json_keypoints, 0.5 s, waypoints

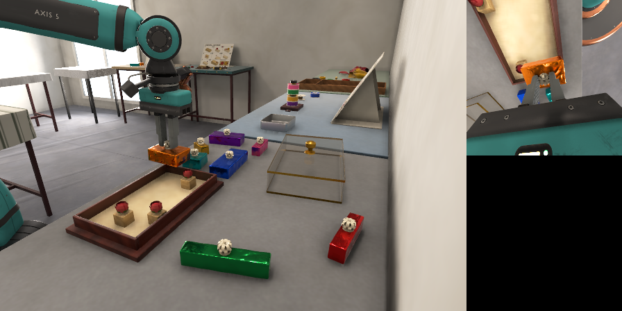R 350 249 913, -3 -1 -100, -100 -7 3, 20. Camera 807 -220 1137, -47 79 -38, 86 51 -1
{"arm": {"points": [354.1, 249.6, 1033.3, 370.2, 250.4, 912.7, 329.9, 247.6, 914.1]}}

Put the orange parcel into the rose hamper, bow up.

{"arm": {"points": [353.7, 249.4, 1009.6, 359.7, 249.5, 889.3, 339.7, 248.1, 890.0]}}
